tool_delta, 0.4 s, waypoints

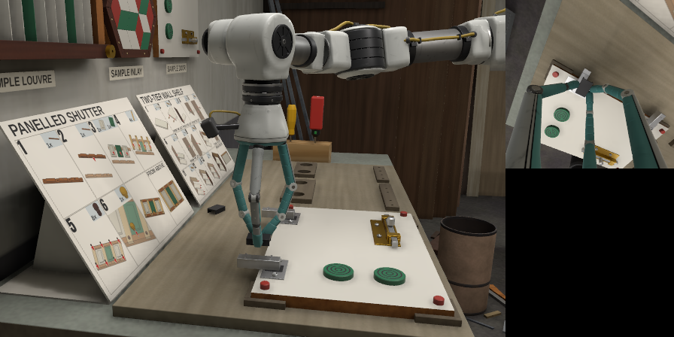R 14 272 714, 0 100 0, 17 0 99, 16, tips 0 -30 200, 6 3 199, -5 3 200. Base. Camera 360, 0 23 97, 100 -1 0

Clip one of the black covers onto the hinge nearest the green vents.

R498488510500501500486t500505499i498497499m502497499 B500499500
